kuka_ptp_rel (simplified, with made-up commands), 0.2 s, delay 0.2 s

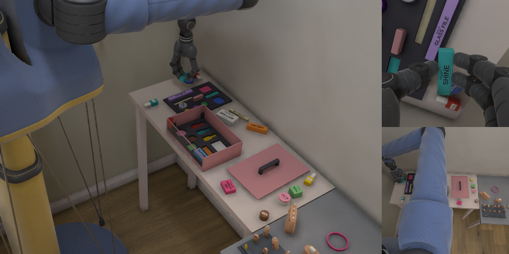R joints 84 7 -117 86 -62 -4 64, 720 90 96, 0 0 -100, -26 96 0, 17, tips 0 -20 176, 15 19 178, -15 19 178. Torso joints 929. Camera -453 -1245 1325, 51 56 -65, 76 -65 4

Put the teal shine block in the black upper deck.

PTP_REL {A1 -1.20, A2 2.09, A3 0.18, A4 -3.14, A5 0.39, A6 0.15, A7 1.86}
GRIP(1.7)
